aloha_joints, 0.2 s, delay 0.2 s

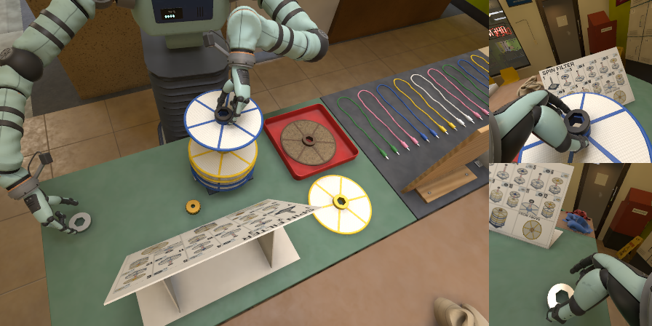R joints 51 59 -35 54 119 -57 9, 640 -394 47, 0 50 -87, 100 0 0, 46, tips 13 -1 105, 13 80 105, 5 36 63. L joints 74 39 -40 111 80 -110 131, 550 28 254, 13 -48 -87, -96 -27 0, 27, tips 12 -11 105, 12 -65 106, 5 -37 53. Torso joints 219. Base. Camera 1002 -94 772, -50 21 -84, 27 96 9
[1.299, 0.688, -0.701, 1.940, 1.388, -1.926, 2.285, 0.34, 0.012, -0.011, 0.105, 0.012, -0.065, 0.106, 0.005, -0.037, 0.053, 0.887, 1.028, -0.617, 0.942, 2.071, -0.990, 0.153, 0.57, 0.013, -0.001, 0.105, 0.013, 0.080, 0.105, 0.005, 0.036, 0.063, 0.219, 0.000, 0.000, 0.000]

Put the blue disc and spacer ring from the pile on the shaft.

[1.234, 0.671, -0.732, 1.945, 1.289, -1.879, 2.278, 0.15, 0.014, -0.032, 0.101, 0.014, -0.045, 0.101, 0.006, -0.037, 0.053, 0.887, 1.028, -0.617, 0.943, 2.071, -0.990, 0.153, 0.58, 0.013, -0.001, 0.105, 0.013, 0.080, 0.106, 0.005, 0.036, 0.062, 0.219, 0.000, 0.000, 0.000]
